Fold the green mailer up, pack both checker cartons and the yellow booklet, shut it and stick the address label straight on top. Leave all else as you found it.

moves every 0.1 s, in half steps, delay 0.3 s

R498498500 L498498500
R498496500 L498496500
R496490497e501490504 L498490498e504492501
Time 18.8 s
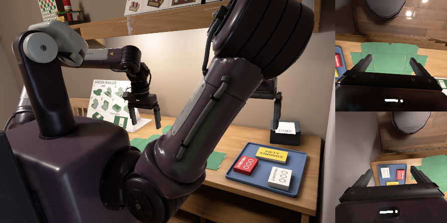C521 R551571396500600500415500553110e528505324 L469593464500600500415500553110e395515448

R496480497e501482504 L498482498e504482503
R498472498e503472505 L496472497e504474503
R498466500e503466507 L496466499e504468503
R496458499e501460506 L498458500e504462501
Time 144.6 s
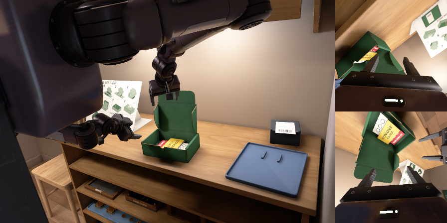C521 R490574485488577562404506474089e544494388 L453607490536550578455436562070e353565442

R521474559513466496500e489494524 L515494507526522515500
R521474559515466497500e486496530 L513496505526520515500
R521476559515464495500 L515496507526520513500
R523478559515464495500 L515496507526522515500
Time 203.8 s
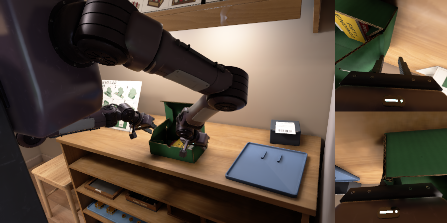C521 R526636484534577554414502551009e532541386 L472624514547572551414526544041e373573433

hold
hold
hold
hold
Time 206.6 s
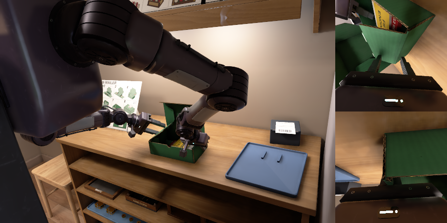C521 R525636484533578554414502551009e532541386 L480621511582552524443574536055e381573432

L505524495504500509500
hold
L503510496
hold
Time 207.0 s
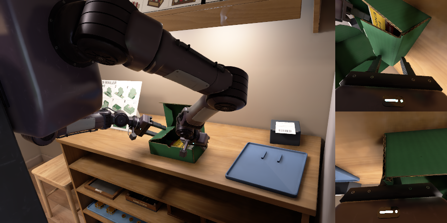C521 R525636484533578554414502551009e532541386 L481625511580554526440571537054e382573432

L505502497500502500497
L505500497500502500509
hold
L504500499500500500500
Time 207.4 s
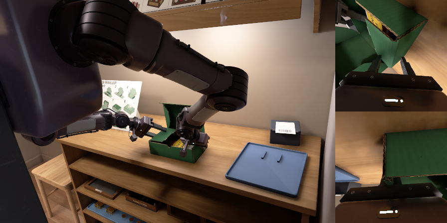C521 R525636484533578554414502551009e532541386 L481626511579555526439570537055e382573432

L506504499505500505500
L508508500510500512500
L509510498514500521500
L509510496518500526500
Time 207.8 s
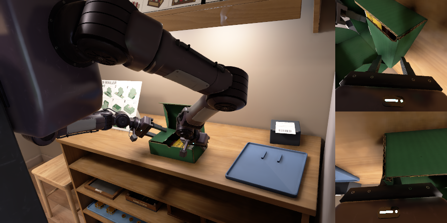C521 R525636484533578554414502551009e532541386 L481627511578556526438569538054e382573432

L509510496514500525500
L507508495510500520500
L505504497506500511500
hold
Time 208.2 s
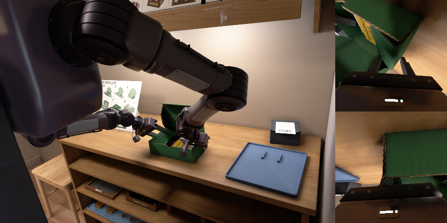C521 R525636484533578554414502551009e532541386 L482628510568565534428553545054e382573431

hold
L502502498500502498500
L502502498500502500490
L502504498505500507490
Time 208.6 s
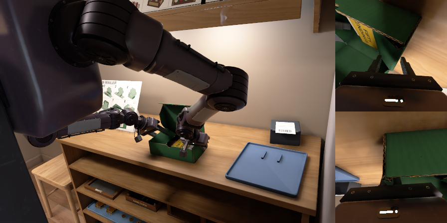C521 R525636484533578554414502551009e532541386 L482629510563569537424545546054e382573431

L502506498509500516490
L502508500514500523500
L506506499517502528496
L506510501519502530500
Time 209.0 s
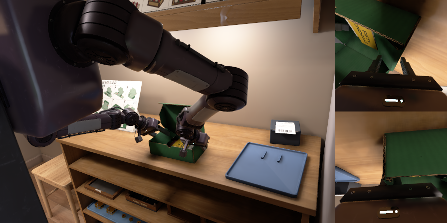C521 R525636484533578554414502551009e532541386 L482629510560570539422541548052e382573431

L506512503519502530500
L504514503519500530500
L499516504519500530500
L497516504515502527500
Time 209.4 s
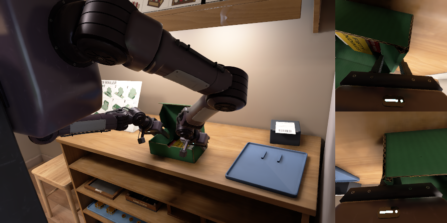C521 R525636484533578554414502551009e532541386 L482631511544576548416516552043e383572435

L495510503512500521500
L498506502506500511500
hold
hold
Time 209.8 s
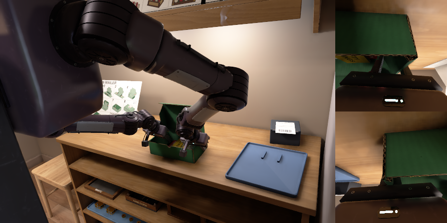C521 R525636484533578554414502551009e532541386 L482634511527576559415490552043e389569441

hold
L496502501500500500490
L489502504500500500490
L484500507500500500490
L484500507
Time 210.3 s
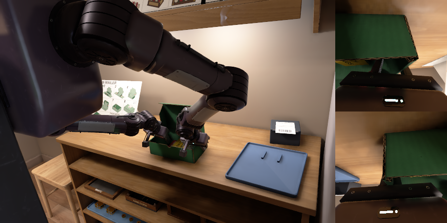C521 R525636484533578554414502551009e532541386 L482635512525576560416487552043e390569442

L491498506500500498490
L493498505499500496467e493498505
L493498505495500493500
L496500501495500493500
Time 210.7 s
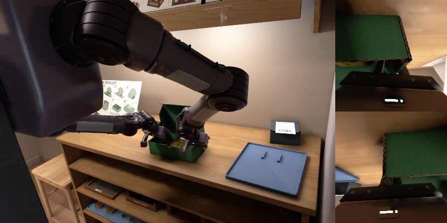C521 R525636484533578554414502551009e532541386 L480635512525576560416487552033e388569442

hold
hold
R500500500500500500500 L500500500500500500500
hold
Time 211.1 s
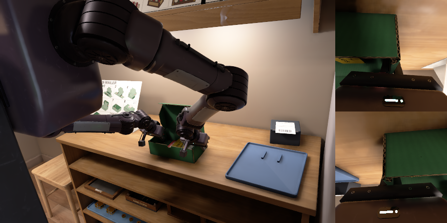C521 R525636484533578554414501550009e532540386 L479635513530576557415494553010e385569441

hold
hold
hold
R500502498 L496500499505500507500
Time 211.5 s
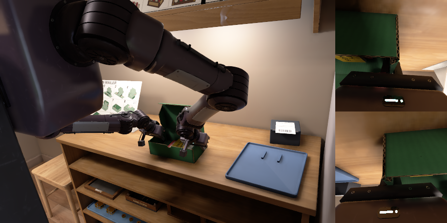C521 R525637484532578554414501550009e532541386 L479635513532577556415497553009e384570440

R502504498500500498500 L494500501506498509500
R502508498501502496500 L493500503506498509500
R505510497 L491502504506498509500
L489502504503498507500
L489502506502498502500
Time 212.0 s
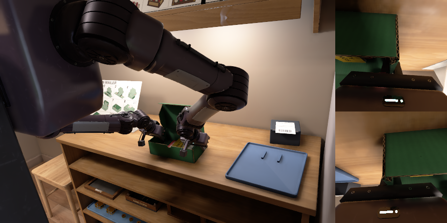C521 R525637484532578554414501550009e532540386 L479634513531576556415496553009e384570441

L486502508500498500500
L486500510500498500500
hold
hold
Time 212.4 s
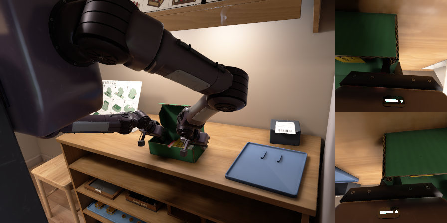C521 R525637484532578554413501550009e532541386 L478634513531576557415495553009e384570440

hold
L496504501500498502508
L505508497500498500500
L505512495500500500500
L505518495
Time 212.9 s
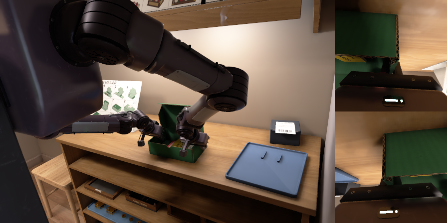C521 R525637484532578554414501550009e532541386 L478635513532576556415497552009e384570440

L503522494
L503524494
L503522494500502502508
hold
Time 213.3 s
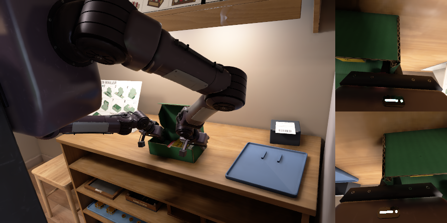C521 R525637484532578554414501550009e532541386 L478635513532576556414498551010e385570440

hold
hold
hold
L505520497
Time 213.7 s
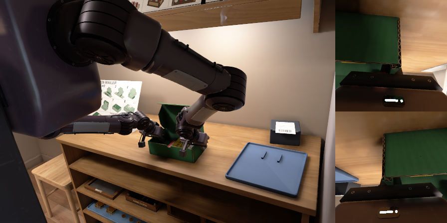C521 R525637484532578554414501551009e532541386 L478636513532577555414498551010e386570440

L503524496
L503528496
L503530496
hold
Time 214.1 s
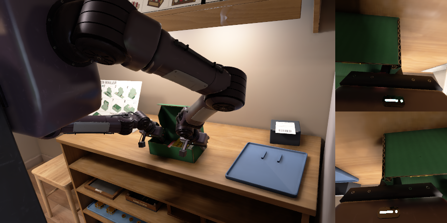C521 R525637484533578554414501551009e532541386 L478637513532577555414499551010e386570440

hold
hold
hold
hold
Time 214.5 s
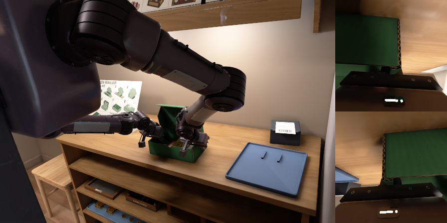C521 R525637484533578554414501551009e532541386 L478637513531578555414499551010e387569440

L502522498
L500514498
L500508498
L502500498
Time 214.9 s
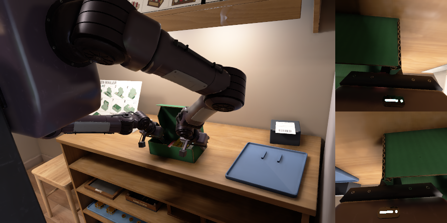C521 R525637484533578554414501551009e532541386 L478637513531578554414499552010e387570440

L502492498
L502488498
L502488498
hold
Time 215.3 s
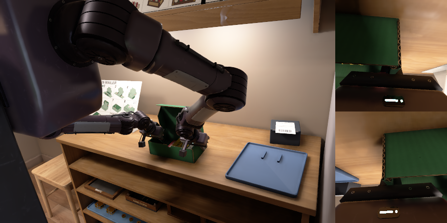C521 R525637484533578554414501551009e532541386 L478637513531578554414498552010e386570440

hold
L500496498
R507510497501500494508 L500496498502500498520
hold
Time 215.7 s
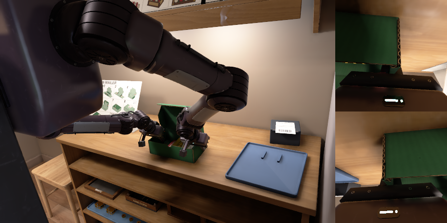C521 R525637484532578554414500551009e532541385 L479636513531577555414498552010e385570440

hold
hold
hold
hold
hold
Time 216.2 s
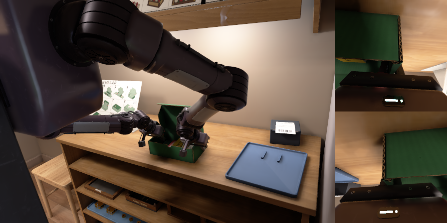C521 R525637484532578554414501551009e532541386 L479635513532577556414498552024e385570440

R505514497
R505518497
R505522497
R503524496
R502528498
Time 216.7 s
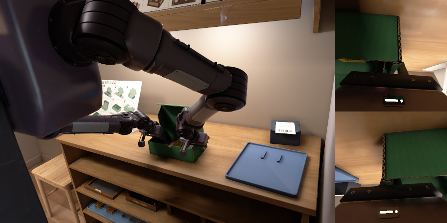C521 R525637484533578554414501551009e532541386 L478635513532576556414498552030e385570440

R502530498
R502530498
hold
hold
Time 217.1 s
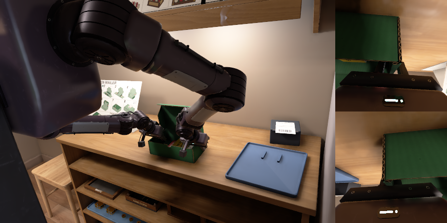C521 R525637484533578554414501551010e531541386 L478635513532576556414498552030e385570440

hold
hold
L499502504
L499502506
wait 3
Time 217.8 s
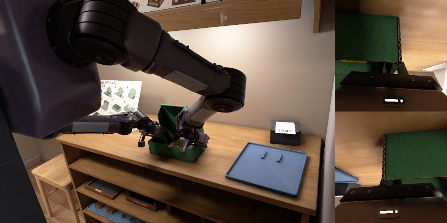C521 R525637484532578553414501551009e531541386 L478635513532576556414498552030e385570440

R502522498503500496521 L502502502498500500540
R502516498
R502510500 L500502500500500502500
R502504500
R502498500 L500502498
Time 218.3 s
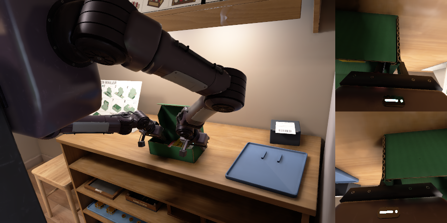C521 R525637484532579553414501551010e531541386 L478635514532576556414498552030e385570440

R500490498 L499498496
R494472489 L490478486
R484452477e522478480 L483456472
R478436465504500499500e528474471 L477440461
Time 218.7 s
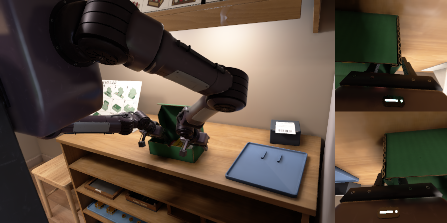C521 R525636484533578553414502551030e532541386 L479636514532577556414497552065e385570440

R475430461e527474464 L474434456
R476432465504494501500e525474464 L475438461504502503500
R479436474504488503500e525470464 L482450468511506506500
R482446478504478503500 L490468476519512510500
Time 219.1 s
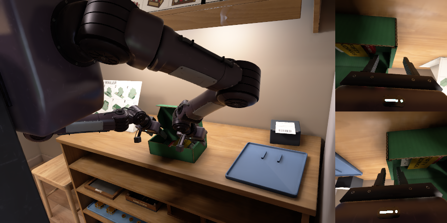C521 R522625478533577555414501551030e537537380 L475626507532577556415497552070e378571438

R483450483504468501500 L495482483524518513500
R485452485504464501500 L495486485526520515500
R483452485504464503500 L493486482527520517500
R482452486504464503500 L495486483528520515500
